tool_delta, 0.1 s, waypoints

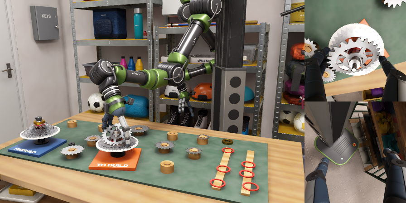R 219 508 1703, 8 82 -56, -58 -42 -70, 126, tips 0 -75 146, 12 74 147, -12 74 147. L -134 359 923, 1 100 8, 64 6 -77, 118, tips 0 68 146, 12 -67 147, -12 -67 147. Base. Camera 1352, 0 24 97, 100 2 0

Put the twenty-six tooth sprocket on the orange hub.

R501500500i500500500m500500500 L501501494512515502499t500500500i500500500m500500500 B500500500
